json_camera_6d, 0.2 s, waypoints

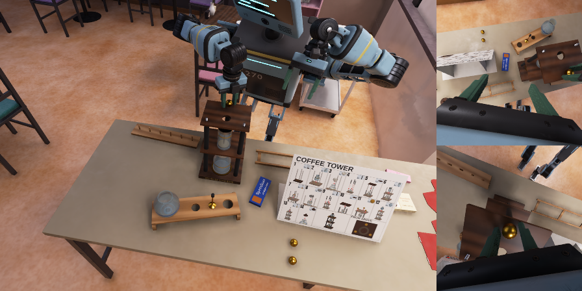R 43 -173 1010, -4 66 75, 92 -27 29, 38. L 284 -196 899, -28 86 42, -83 -43 34, 87. Base. Camera 993, 5 -67 -74
{"right": {"position": [0.043, -0.173, 1.010], "rotation": [-0.391, -0.706, 0.591, 0.920, -0.270, 0.286], "gripper": 0.038}, "left": {"position": [0.284, -0.196, 0.899], "rotation": [-0.480, 0.253, -0.840, -0.832, -0.434, 0.344], "gripper": 0.087}, "base": [0.000, 0.000, 0.000]}

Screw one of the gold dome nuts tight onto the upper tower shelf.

{"right": {"position": [0.043, -0.172, 1.010], "rotation": [-0.765, -0.511, 0.391, 0.642, -0.558, 0.526], "gripper": 0.038}, "left": {"position": [0.284, -0.196, 0.899], "rotation": [-0.480, 0.253, -0.840, -0.832, -0.434, 0.345], "gripper": 0.087}, "base": [0.000, 0.000, 0.000]}
